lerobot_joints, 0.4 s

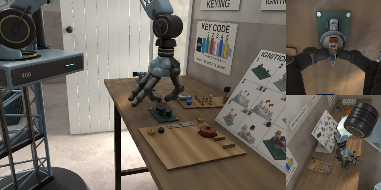R joints -58 38 -40 121 41 37 126, 555 238 55, -1 -1 -100, -72 -69 1, 15, tips 0 -21 158, 30 118 163, 0 18 160, -30 117 163. Torso joints 469. Camera 887 -555 376, -44 83 -33, 88 48 3
{"j1.pos": -58.4, "j2.pos": 37.8, "j3.pos": -40.1, "j4.pos": 120.6, "j5.pos": 41.0, "j6.pos": 36.8, "j7.pos": 126.0, "grip.pos": 10, "thumb_x.pos": 0.0, "thumb_y.pos": -20.8, "thumb_z.pos": 158.1, "index_x.pos": 30.3, "index_y.pos": 118.5, "index_z.pos": 162.5, "middle_x.pos": 0.0, "middle_y.pos": 17.6, "middle_z.pos": 160.2, "ring_x.pos": -30.3, "ring_y.pos": 117.2, "ring_z.pos": 162.9, "t1.pos": 469.0}

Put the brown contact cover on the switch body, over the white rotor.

{"j1.pos": -58.6, "j2.pos": 37.5, "j3.pos": -40.3, "j4.pos": 120.7, "j5.pos": 40.8, "j6.pos": 36.9, "j7.pos": 126.1, "grip.pos": 11, "thumb_x.pos": 0.0, "thumb_y.pos": -21.6, "thumb_z.pos": 158.0, "index_x.pos": 30.3, "index_y.pos": 124.4, "index_z.pos": 157.0, "middle_x.pos": 0.0, "middle_y.pos": 18.2, "middle_z.pos": 160.1, "ring_x.pos": -30.3, "ring_y.pos": 124.0, "ring_z.pos": 156.8, "t1.pos": 469.0}
